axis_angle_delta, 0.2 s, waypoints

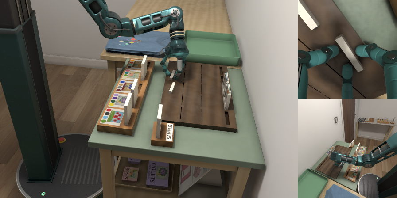R 529 -11 34, -2 1 -100, -23 97 1, 33, tips 0 -25 152, 22 12 152, -21 12 152. Base. Camera 376 -1119 649, 4 83 -56, 100 -2 3

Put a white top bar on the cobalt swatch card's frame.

position: 0.0 0.0 -0.1; rotation: 0.32 -0.37 -0.87 0.4; gripper: 1.7; thumb: 0.0 0.0 0.0; index: -2.3 -1.4 -0.7; middle: -0.1 0.0 0.0
base: 0.0 0.0 0.0
